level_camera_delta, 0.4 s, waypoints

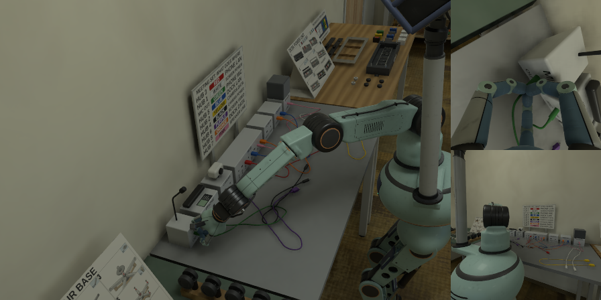R -187 1132 1184, -51 82 27, 3 -29 96, 1, tips 0 -7 134, 6 5 130, -8 8 134. Base. Camera 1977, -5 55 83, 100 9 0

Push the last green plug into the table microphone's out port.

R500500500499500499505t500494499i506502502m497499498 B500500500
